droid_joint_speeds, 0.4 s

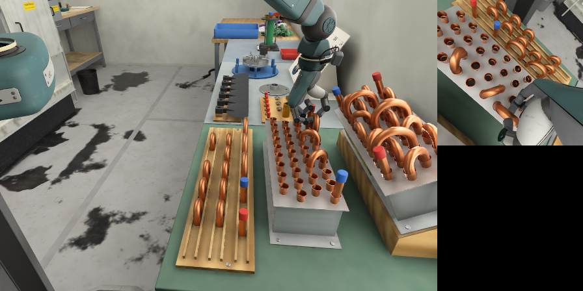R joints 7 73 51 56 -154, 727 -113 129, 51 -33 -80, -66 44 -60, 2, tips 17 34 106, 19 57 108, 7 45 63. Torso joints 847. Base. Camera 194 -584 468, 39 75 -53, 89 -46 -1

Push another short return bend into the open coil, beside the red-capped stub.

[-0.01, 0.02, 0.04, -0.11, 0.06, 1.00, 0.000, 0.000, 0.000, 0.000, 0.000, 0.000, 0.000, 0.000, 0.000, 0.000, 0.000, 0.000, 0.000]
